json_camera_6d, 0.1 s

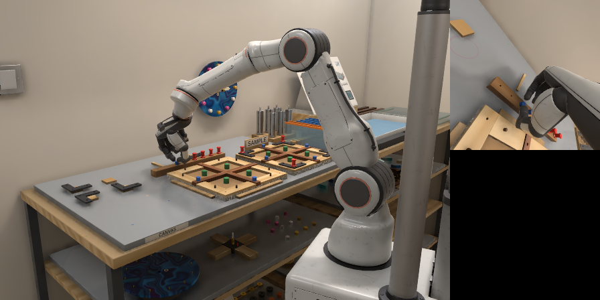R -165 43 1472, 22 87 45, -69 -19 70, 6, tips 24 47 154, 25 87 157, 9 61 105, -14 57 94, -30 55 85. Base. Camera 1312, -1 -96 -26
{"arm": {"position": [-0.165, 0.043, 1.472], "rotation": [-0.691, 0.463, -0.556, -0.689, -0.186, 0.701], "gripper": 0.006, "thumb": [0.024, 0.047, 0.154], "index": [0.025, 0.087, 0.157], "middle": [0.009, 0.061, 0.105], "ring": [-0.014, 0.057, 0.094], "little": [-0.030, 0.055, 0.085]}, "base": [0.000, 0.000, 0.000]}

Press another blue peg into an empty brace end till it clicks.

{"arm": {"position": [-0.165, 0.048, 1.473], "rotation": [-0.691, 0.463, -0.556, -0.688, -0.185, 0.701], "gripper": 0.002, "thumb": [0.024, 0.049, 0.154], "index": [0.025, 0.083, 0.156], "middle": [0.009, 0.062, 0.105], "ring": [-0.014, 0.057, 0.094], "little": [-0.030, 0.055, 0.085]}, "base": [0.000, 0.000, 0.000]}
